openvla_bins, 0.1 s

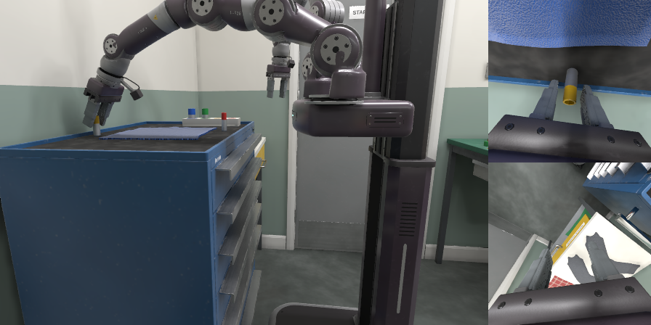R 138 -290 1320, -7 95 31, -81 13 -57, 60. L -434 -121 893, -45 83 32, -27 21 -94, 39. Base. Camera 1071, -1 -98 -21

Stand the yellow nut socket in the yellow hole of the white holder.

128 128 128 128 128 128 163 128 128 128 129 128 128 39 128 128 128
